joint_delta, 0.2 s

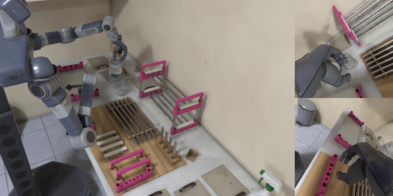R joints 46 32 -86 118 52 -81 -24, 315 7 913, 0 2 -100, 13 99 2, 27, tips 15 26 124, 24 68 125, 6 68 125, -10 40 66, -21 39 59. L joints 19 82 -63 69 57 -97 42, 591 99 1065, -28 -1 -96, -96 0 28, 27, tips 14 -26 124, 23 -68 125, 6 -68 125, -10 -41 65, -21 -39 59. Torso joints 609. Base. Camera -84 -1174 1868, 46 65 -61, 84 -55 6

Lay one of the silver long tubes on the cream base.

R494500501500498501504501t500501500i500500500m500500500r500500500l499500500 L504499501503501500499501t500499500i500500500m500500500r500500500l500500500 B514446491
